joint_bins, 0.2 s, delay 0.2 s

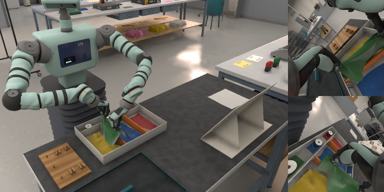R joints 60 46 -71 114 91 -57 2, 359 -19 127, 0 1 -100, 2 100 1, 0, tips 12 42 104, 19 38 104, 4 45 107. L joints 70 27 -68 72 114 -65 -26, 498 -31 133, 0 0 -100, 2 100 0, 0, tips 13 -34 104, 17 -44 104, 3 -40 105. Torso joints 315. Base. Camera 1309 -543 856, -66 56 -50, 65 76 0

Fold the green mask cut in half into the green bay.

125 127 127 125 126 130 125 0 128 128 128 128 128 128 128 128 128 128 128 124 126 130 134 122 0 128 128 128 128 128 128 128 128 128 128 128 128 128
